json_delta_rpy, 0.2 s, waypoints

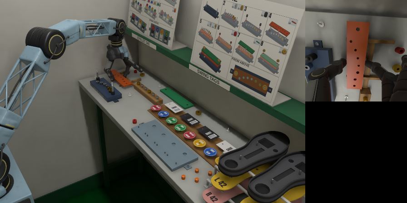R 820 369 31, 0 -1 -100, 100 -5 0, 52, tips 0 -39 176, 30 124 157, 0 36 178, -30 125 157. Base. Camera 68 -1015 783, 50 70 -51, 81 -58 -1

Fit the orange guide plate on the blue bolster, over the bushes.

{"arm": {"position": {"x": 0.2, "y": -0.1, "z": 0.1}, "grip": 0.23, "thumb": {"thumb_x": 0.0, "thumb_y": 8.0, "thumb_z": -1.9}, "index": {"index_x": 0.0, "index_y": -4.0, "index_z": 3.5}, "middle": {"middle_x": 0.0, "middle_y": -12.0, "middle_z": -2.8}, "ring": {"ring_x": 0.0, "ring_y": -3.0, "ring_z": 2.5}}, "base": {"forward": 0.1, "left": 0.0, "turn_left": 0.0}}
